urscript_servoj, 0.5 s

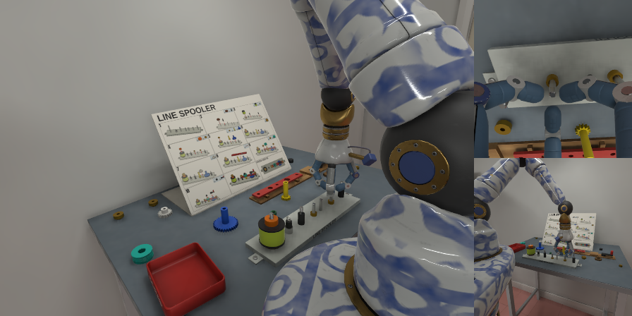R joints 36 37 -40 122 43 36 -138, 199 -362 847, 1 -1 -100, 85 52 1, 19, tips 0 -19 132, 15 7 132, -15 8 132. Torso joints 530. Base. Camera 131 288 1185, 43 -83 -35, -90 -43 -8
servoj([0.6213, 0.6380, -0.7052, 2.1288, 0.7469, 0.6234, -2.4101])
rq_move(221)
set_thumb([0.000, -0.019, 0.132])
set_index([0.015, 0.007, 0.132])
set_middle([-0.015, 0.008, 0.132])
set_torso([0.530])
set_base([0.000, 0.000, 0.0000])

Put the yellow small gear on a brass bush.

servoj([0.4131, 0.6306, -0.8013, 1.9810, 0.6463, 0.7940, -2.1282])
rq_move(210)
set_thumb([0.000, -0.021, 0.133])
set_index([0.018, 0.010, 0.133])
set_middle([-0.018, 0.010, 0.133])
